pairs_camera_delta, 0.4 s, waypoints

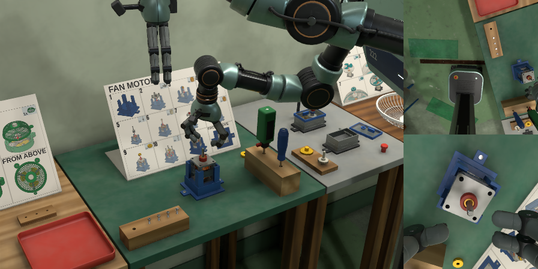R 8 25 1599, -4 83 56, -88 -29 37, 40, tips 0 -29 130, 12 27 131, -12 28 131. L -92 -147 1110, -2 87 50, -20 -49 85, 126, tips 0 75 145, 12 -74 147, -12 -74 147. Base. Camera 964, 1 -87 -49

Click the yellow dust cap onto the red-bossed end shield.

R: position x=+34 y=-35 z=+54 rotation rx=-1.9 ry=+18.3 rz=+21.3 grip=-1 thumb thumb_x=+0 thumb_y=-1 thumb_z=+0 index index_x=+0 index_y=-1 index_z=+0 middle middle_x=+0 middle_y=+0 middle_z=+0 | L: position x=+1 y=-1 z=+0 rotation rx=+0.0 ry=+0.0 rz=+0.0 | base forward=+0 left=+0 turn_left=+0.0
